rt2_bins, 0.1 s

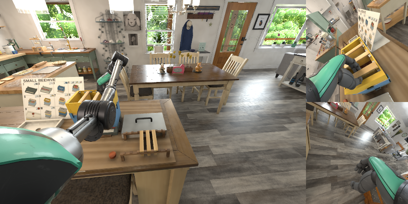R 366 -405 1350, 0 0 -100, 100 -1 0, 34, tips 15 22 124, 21 72 125, 4 72 125, -13 72 122, -27 74 109. L 484 607 1166, 6 3 -100, 63 -78 1, 17, tips 15 -30 124, 24 -62 125, 7 -63 124, -11 -43 56, -22 -42 51. Base. Head 31 32. Camera 79 47 1502, 72 44 -53, 52 -85 0

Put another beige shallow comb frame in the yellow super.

0 128 128 128 128 128 128 164 128 128 128 128 128 128 128 128 128 128 128 128 128 128 128 128 128 128 128 128 128 203 128 129 128 128 127 128 128 127 128 128 128 128 128 128 128 128 128 128 128 128
